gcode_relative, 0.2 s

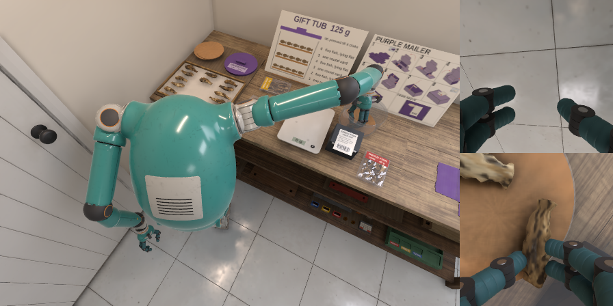R 236 -739 793, -37 1 -93, -90 -23 36, 15, tips 0 -17 145, 12 14 147, -12 15 146. L -250 251 340, -30 -11 -95, 77 -61 -17, 39, tips 0 29 146, 12 -28 146, -12 -28 146. Base. Camera -454 -212 1678, 51 4 -86, 4 -100 -3

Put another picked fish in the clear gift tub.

T1 G91 G1 X0.0 Y0.0 Z0.0 A0.0 B0.0 C0.0 S17.3
T1 M100 (thumb) 0.0 -4.5 0.5
T1 M100 (index) 0.0 4.2 0.4
T1 M100 (middle) 0.0 3.2 0.2
T2 G91 G1 X0.0 Y0.0 Z0.0 A0.0 B0.0 C0.0 S39.9
